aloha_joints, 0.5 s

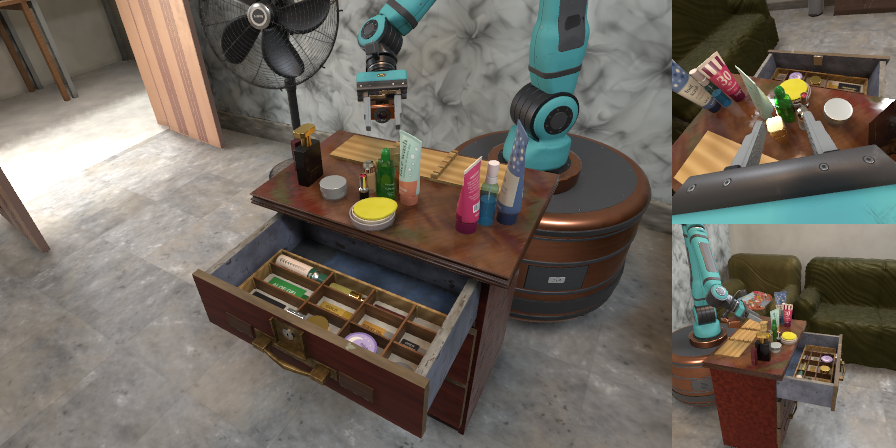R joints 29 -1 135 71 57 56, 593 -90 758, 56 60 -57, 73 -68 0, 52. Camera 1217 555 1152, -47 -65 -59, -77 63 -8
[0.503, -0.015, 2.353, 1.243, 0.997, 0.982, 0.48]

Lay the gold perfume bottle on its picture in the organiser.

[0.599, 0.039, 2.407, 1.283, 1.164, 0.766, 0.48]
